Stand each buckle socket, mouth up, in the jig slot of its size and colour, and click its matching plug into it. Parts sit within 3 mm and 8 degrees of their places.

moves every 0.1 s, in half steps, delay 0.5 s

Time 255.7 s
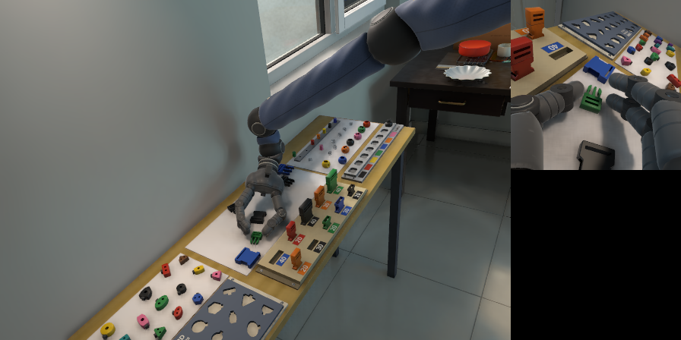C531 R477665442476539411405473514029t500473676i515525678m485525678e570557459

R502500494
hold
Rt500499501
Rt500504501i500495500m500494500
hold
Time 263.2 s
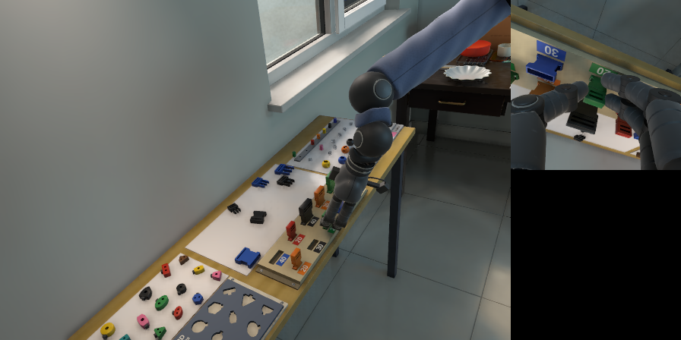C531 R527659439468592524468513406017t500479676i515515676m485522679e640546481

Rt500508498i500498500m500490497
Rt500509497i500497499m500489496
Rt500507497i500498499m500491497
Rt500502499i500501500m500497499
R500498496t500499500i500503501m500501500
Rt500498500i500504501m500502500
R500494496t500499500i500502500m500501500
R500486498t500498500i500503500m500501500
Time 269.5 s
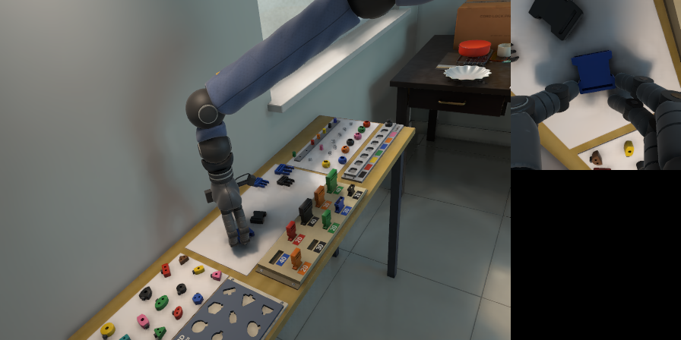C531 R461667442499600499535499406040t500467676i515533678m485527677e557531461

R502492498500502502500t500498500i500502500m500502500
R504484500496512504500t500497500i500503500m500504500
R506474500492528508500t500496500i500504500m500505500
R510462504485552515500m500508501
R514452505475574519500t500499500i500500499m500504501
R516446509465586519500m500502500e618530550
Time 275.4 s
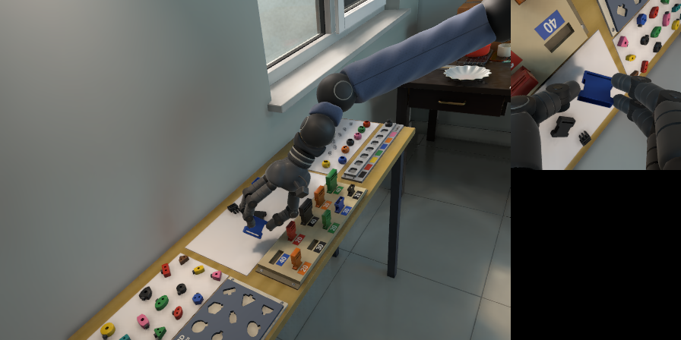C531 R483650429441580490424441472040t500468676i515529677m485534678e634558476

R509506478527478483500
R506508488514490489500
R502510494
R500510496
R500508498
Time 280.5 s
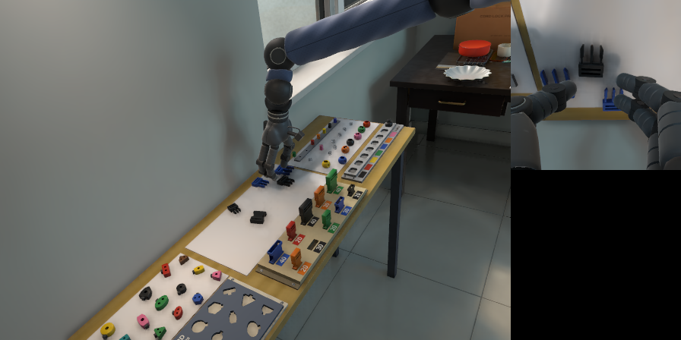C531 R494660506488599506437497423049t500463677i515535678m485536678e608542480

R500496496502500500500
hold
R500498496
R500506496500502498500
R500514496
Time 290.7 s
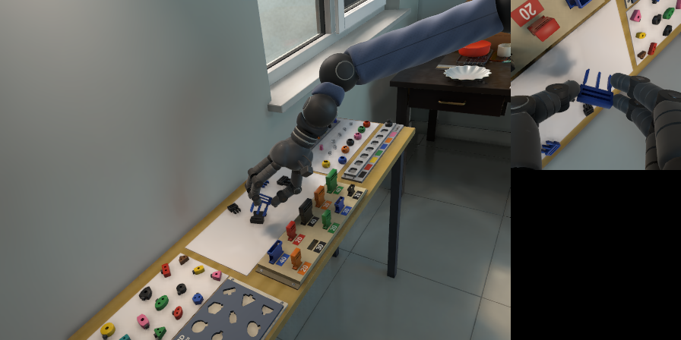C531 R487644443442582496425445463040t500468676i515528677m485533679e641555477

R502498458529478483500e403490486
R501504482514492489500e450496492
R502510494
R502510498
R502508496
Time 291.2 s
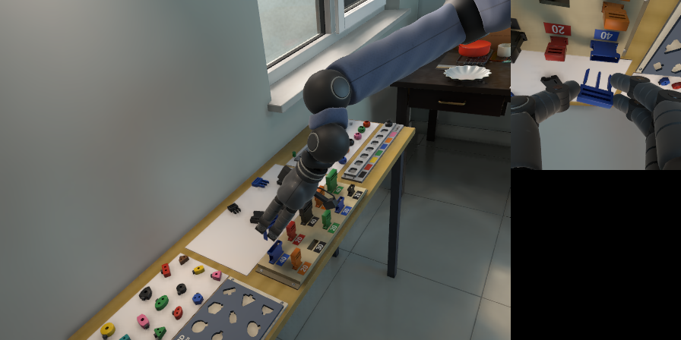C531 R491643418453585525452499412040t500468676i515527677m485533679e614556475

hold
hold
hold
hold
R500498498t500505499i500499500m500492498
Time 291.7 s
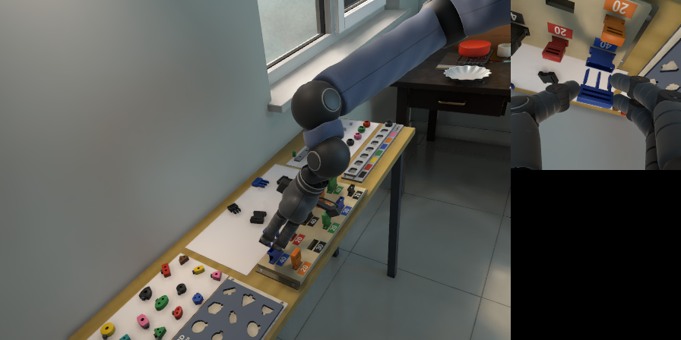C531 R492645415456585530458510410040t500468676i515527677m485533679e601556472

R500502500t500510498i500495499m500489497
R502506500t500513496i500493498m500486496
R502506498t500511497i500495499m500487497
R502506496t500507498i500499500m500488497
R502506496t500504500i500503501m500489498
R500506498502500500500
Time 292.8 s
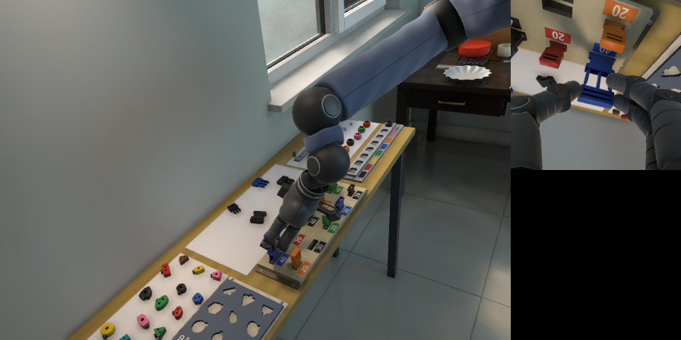C531 R492648415457585530458510410036t500469676i515522676m485533679e602557472

R500508496
R502508496
R502508496
R500508498
R500506498
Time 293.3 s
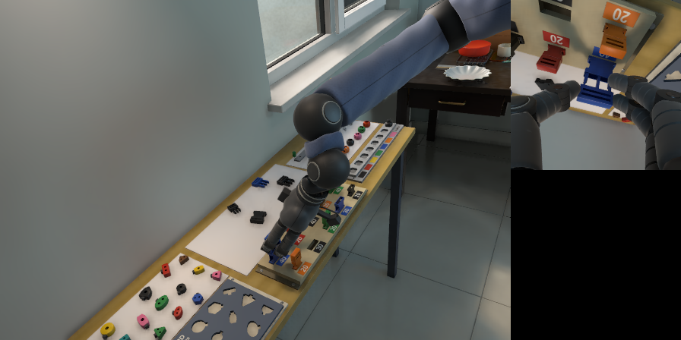C531 R492651415457585531458511410038t500468677i515524677m485532679e603559471

R500506498
R500508496
R500508496
R500506496
R500496498t500508498m500490498
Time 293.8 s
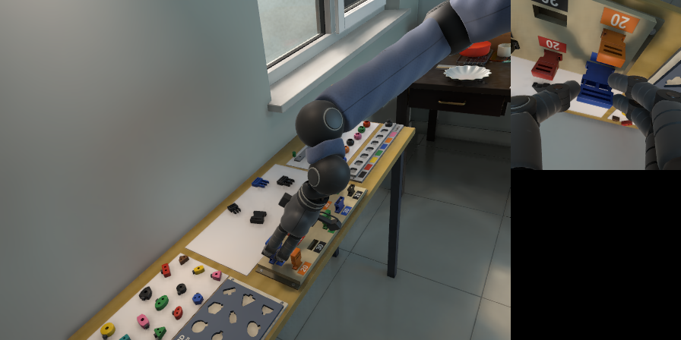C531 R492655415457585530458511410038t500468677i515524677m485532679e603560471

hold
R500496498
Rt500507498
hold
hold
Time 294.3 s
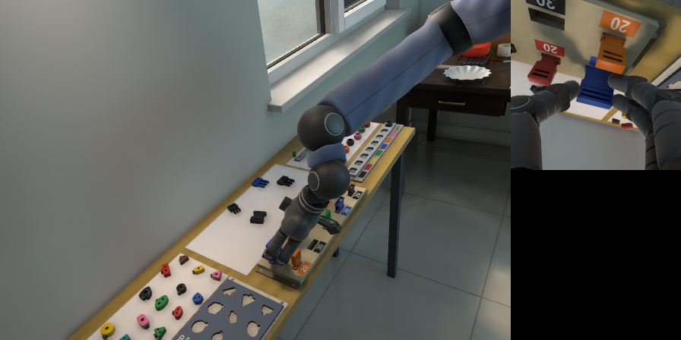C531 R492657415457585531458511410038t500468677i515524677m485532678e604561471

R502500496t500506499m500491498
R500504496
hold
Rt500507498m500490498
Rt500509497i500498499m500489497
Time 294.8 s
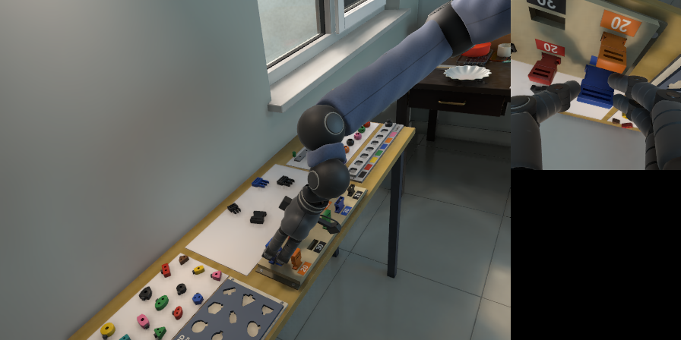C531 R492657415457585530458511410037t500469677i515524677m485533679e604561471

Rt500510497i500497499m500488497
Rt500508498i500498500m500490498
R502500496t500503500i500501501m500497500
R502498496t500499500i500503500m500501500
Rt500498500i500504500m500502500
R500494498t500497500i500505500m500503500
R500486498t500496500i500505501m500504500
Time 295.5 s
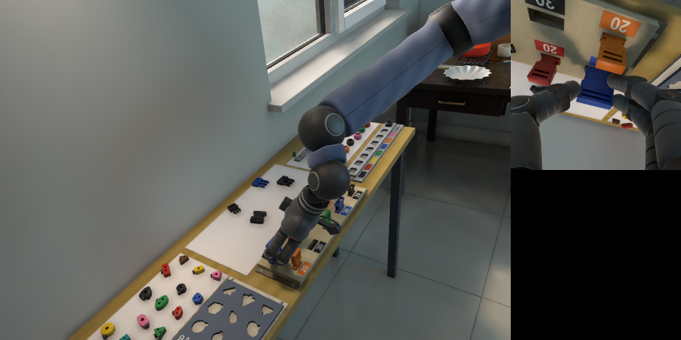C531 R492657415456585531458511410036t500469676i515523676m485532678e604562471

R500474498i500505501m500503500
R500462500i500506501m500500499
R498454506498500498500i500505501
R495452530494504496500
R490458558492508494500t500504500i500498500m500496500
R485474589488512492500t500505500i500497500m500496500e525458523
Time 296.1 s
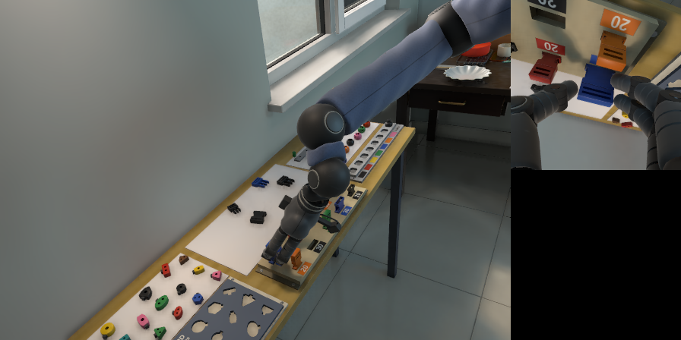C531 R492655415457585530458511410046t500464677i515529677m485537679e604561471

R480488611484514491500m500496500e529458523
R481496621484516489500i500498500m500499500
R479500623484516489500t500506498i500495499m500496499
R479512619484516489500t500501500i500499500m500498500
R481522619484518491500t500499500i500501500
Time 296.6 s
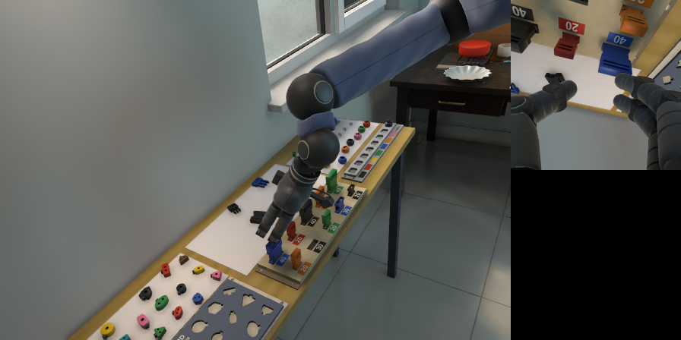C531 R490645425460587528455507411046t500465677i515533678m485534678e605555474

R481530619486518491500
R479536621488518488500
R479540619487516486500
R480540617488516488500
R482536609490516488500e419496477
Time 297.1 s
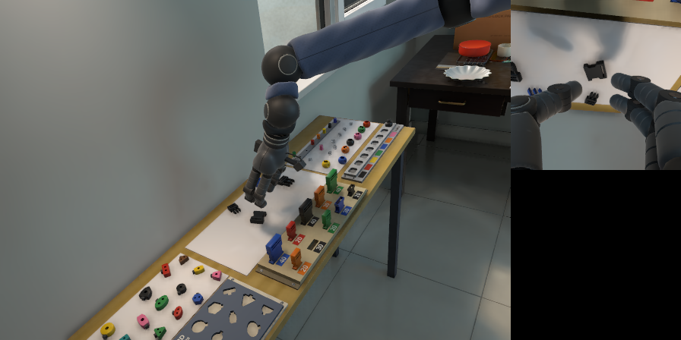C531 R484647458473595518442499418037t500470676i515529678m485530677e608547478

R484532599492516488500e403480474
R485520575496512492500e411476475
R490510548500508494500
R497504522
R502500504502502500500
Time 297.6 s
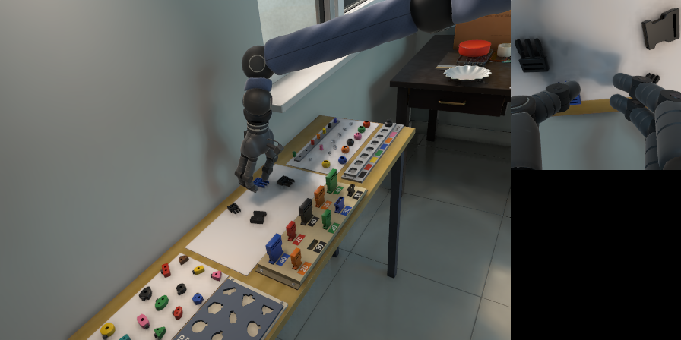C531 R479659491487599507430496429039t500468676i515530678m485530678e597547475

hold
hold
hold
hold
R498502498502500500500
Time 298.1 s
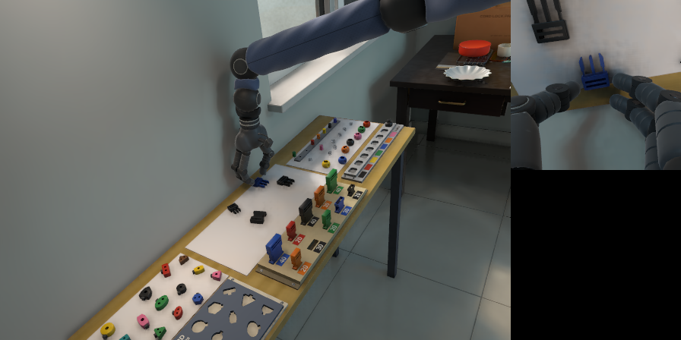C531 R476664507493600504424497435039t500468676i515530678m485530678e580543470

R498508498
R500512498502498500500
R502510498
R502506496
R502502496
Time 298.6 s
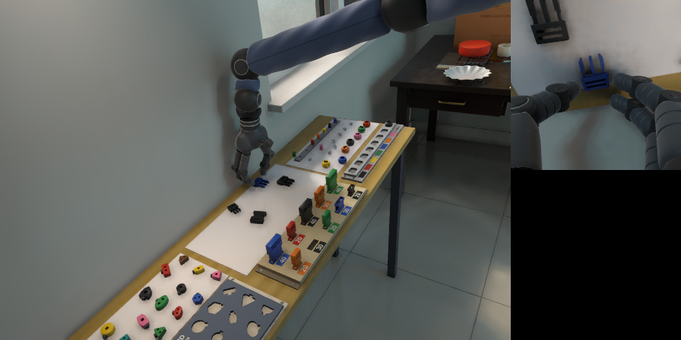C531 R476664506493600504424497435039t500468676i515530678m485530678e580543470

hold
R500498498t500503500i500497500m500497500
Rt500504500i500496500m500496500
Ri500496500m500496500
Rt500504500i500496500m500496500
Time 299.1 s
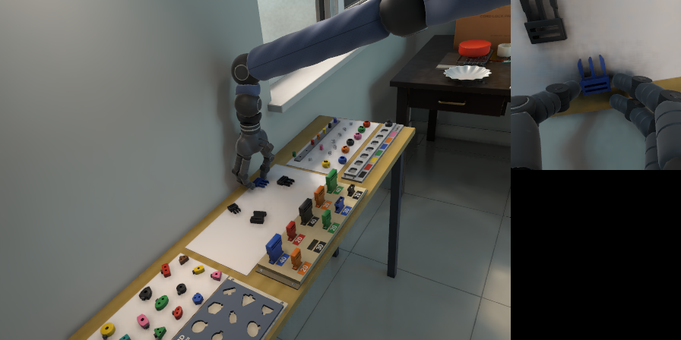C531 R476668506493600505424498434039t500468676i515530678m485530678e579545469

Rt500499500i500501500m500496500
Rt500501500i500499500m500501500
Rt500503499i500497499m500499499
hold
Rm500499500
hold
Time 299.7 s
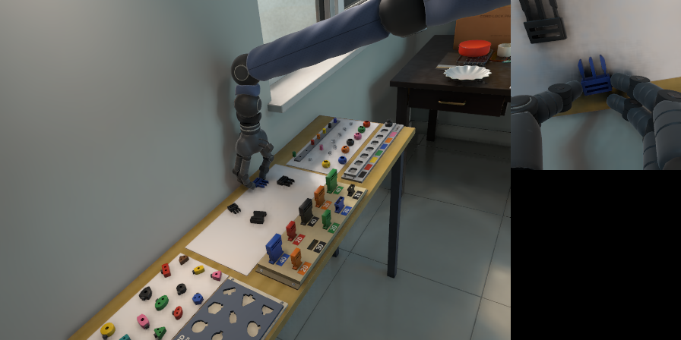C531 R475668507493600505425498434033t500471676i515528678m485526678e579545469

hold
R502488496
R504480496500504500500
R510470490500518500500
R517470477498536500500
R527478465498556498500
R536490459498574498500
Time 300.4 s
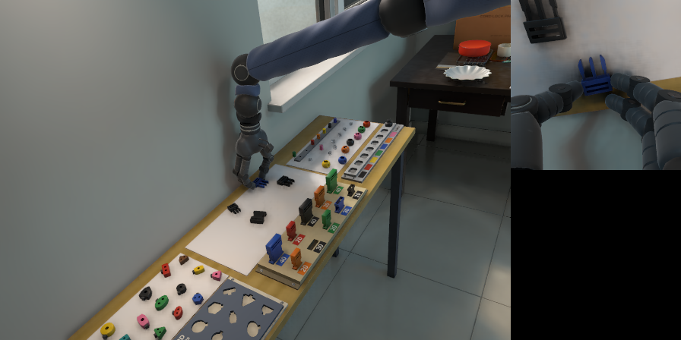C531 R475668507493600505425498434031t500472676i515528678m485524677e579545469

R538498453498582498500
R538500455498584500500
R538504453498584500500e524524499
R540508452498582498500e520526495
R538510455500582498500e518532491
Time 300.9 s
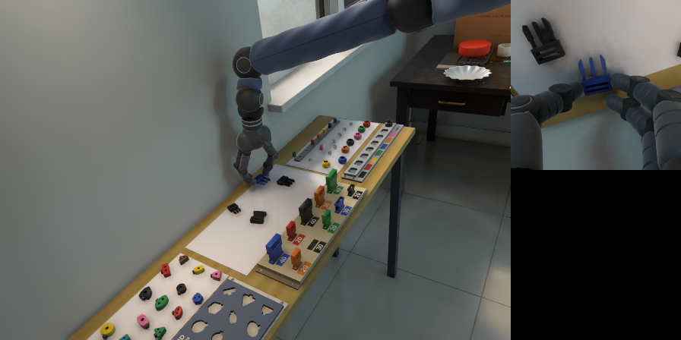C531 R479662503495600506410498456031t500472676i515528678m485524677e585545471

R538514455502582500500e518534491
R534512459504574500500e514524493
R525510469502552500500e504504500
R513504481500530500500e494492502
R506500492500514498500e492494500
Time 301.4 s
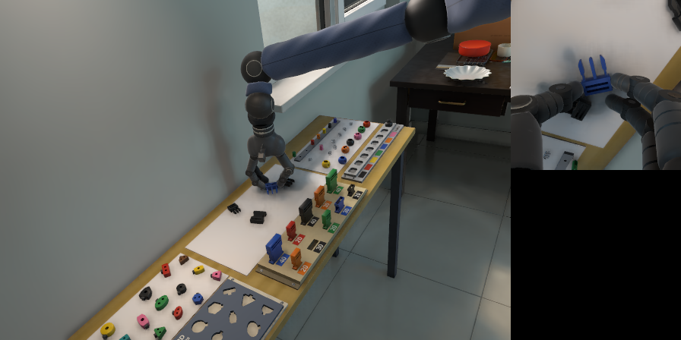C531 R490663491500600507405498532031t500472676i515528678m485524677e594553472

Re492498498
hold
hold
Rt500502500i500498500
R500494496t500501500i500499500e494486504
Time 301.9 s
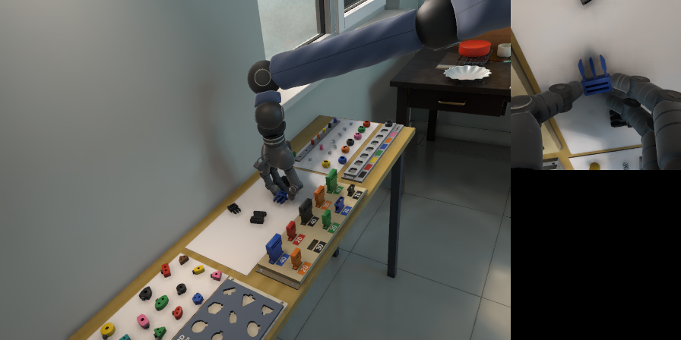C531 R498667482504600508437496578031t500472676i515528678m485524677e599556472

Rt500499500i500501500m500501500e492482506
R500492498t500497500i500502500m500503500e496486504
R502486498496498504500t500496500i500504500m500505500e506480510
R502478500490494508500m500505500e519476515
R504476502480490513500t500497500i500502500m500505500e533468521
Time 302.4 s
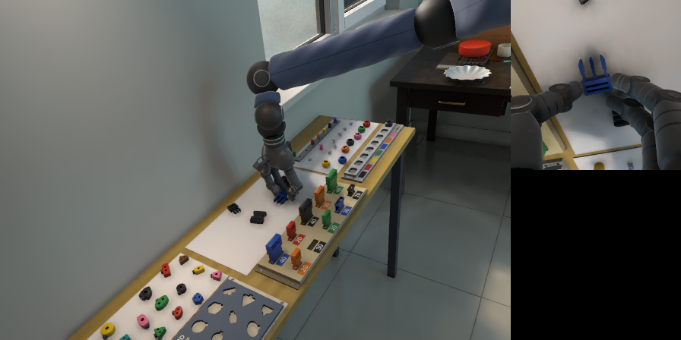C531 R498667482505600508439497579031t500472676i515528678m485524677e598556472

R504480500473486519500t500500501i500499500m500502500e543466522
R504486502469482525500t500501500e553476520
R504494502467480529500t500501500
R502498504465480531500m500500501
R504498504467482531500
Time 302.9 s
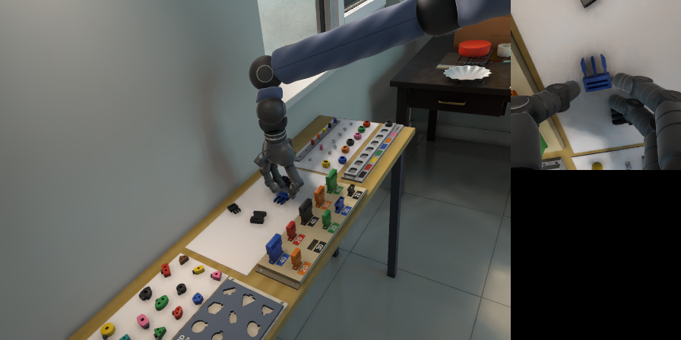C531 R498664482501600503436498577040t500468676i515532678m485529677e600550475

R504500502469482533500
R504500502469482535500
R504502502469484537500
R504504500469484537500
R504506500471486537500
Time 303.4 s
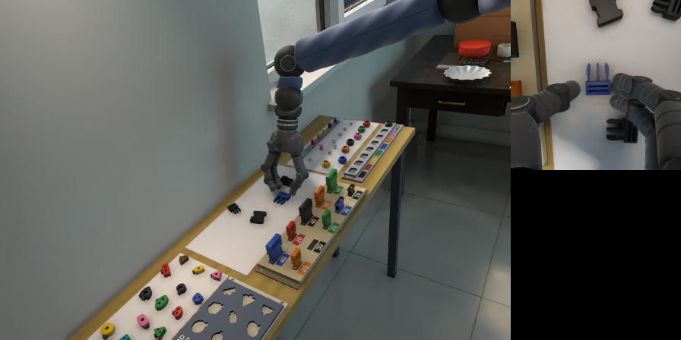C531 R498663482480594472424503565040t500468677i515531678m485531678e613546479

R502506500473488537500
R502506500475490535500
R502506498477490533500
R502504496483494525500
R502500496491496514500
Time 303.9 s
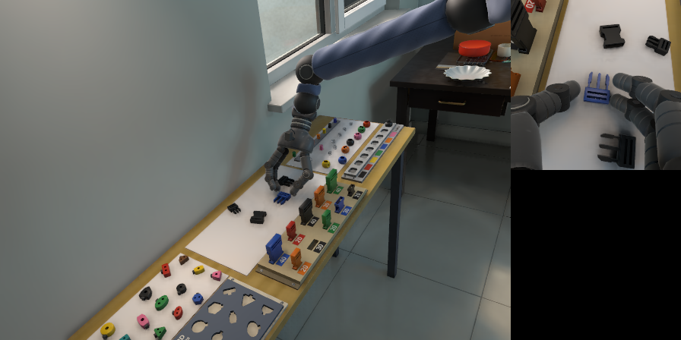C531 R498663482461573444415494552040t500468677i515531678m485530678e619552478

R504496496496498506500
hold
hold
R502498494500500500500
hold
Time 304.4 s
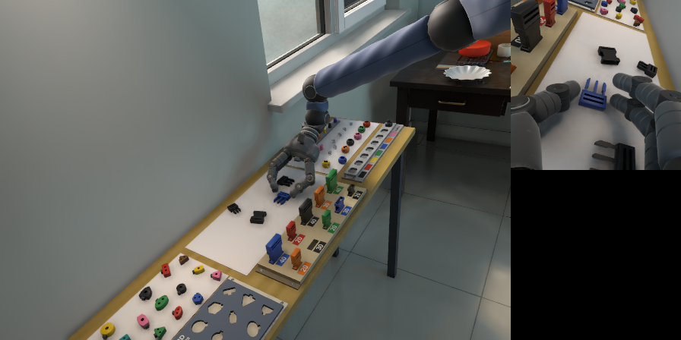C531 R498665483449547428414480547040t500468677i515531678m485530678e608559473

hold
hold
hold
R504494492
hold
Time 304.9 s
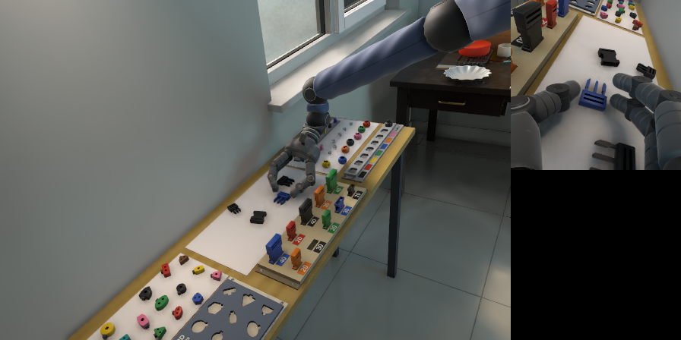C531 R499665483449545427414479547040t500468677i515531678m485530678e605559472

R504496492
hold
hold
hold
R500506496500502500500
R498516496500504500500
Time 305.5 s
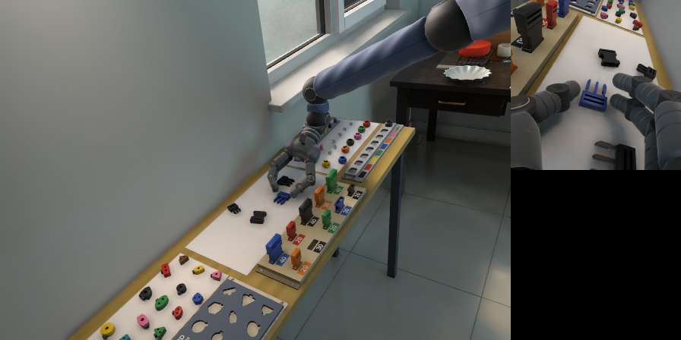C531 R499665483449545427414479547040t500468677i515531678m485530678e606559472

R500514496
R502506494
R502500494
R502500494t500504500i500496500m500495500
Rt500504500i500495500m500494500
